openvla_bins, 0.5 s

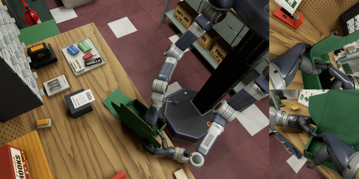R 124 208 1020, 30 69 66, -64 66 -39, 96, tips 16 -9 122, 21 102 125, 4 107 125, -13 107 121, -27 103 103. L 81 236 955, -51 -72 47, 84 -54 9, 68, tips 15 -5 124, 24 -89 126, 6 -88 125, -10 -40 66, -22 -39 60. Base. Camera 1899, 5 -47 -88

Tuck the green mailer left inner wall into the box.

128 128 128 128 128 128 244 128 128 128 128 126 128 128 128 128 128 128 128 128 128 128 128 128 128 128 128 128 176 128 128 128 128 128 128 128 128 128 128 128 128 128 128 128 128 128 128
